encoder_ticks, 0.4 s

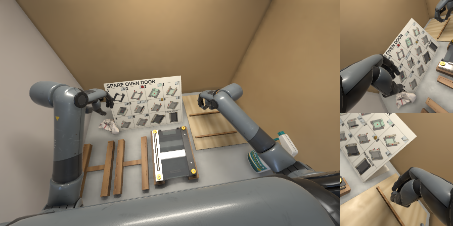R joints 4 39 -17 108 36 -60 4, 555 -267 113, 1 -1 -100, 93 38 1, 9, tips 17 33 124, 24 58 125, 6 59 125, -13 42 57. L joints 6 16 -3 130 27 -96 -4, 501 219 248, 0 0 -100, -90 43 0, 25, tips 17 -26 123, 25 -68 124, 6 -68 124, -13 -41 67. Torso joints 794. Base. Camera 121 -11 708, 57 -8 -82, -14 -99 0
2097,2490,1856,3280,2454,1360,2094,9,17,33,124,24,58,125,6,59,125,-13,42,57,2118,2235,2010,3524,2351,960,1999,25,17,-26,123,25,-68,124,6,-68,124,-13,-41,67,794,0,0,2048

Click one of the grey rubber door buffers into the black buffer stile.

1984,2617,1846,3455,2709,1364,1788,0,17,41,122,25,54,124,6,56,124,-13,42,57,2118,2235,2010,3524,2351,961,1999,26,16,-26,123,26,-68,124,6,-69,125,-13,-41,67,794,0,0,2048
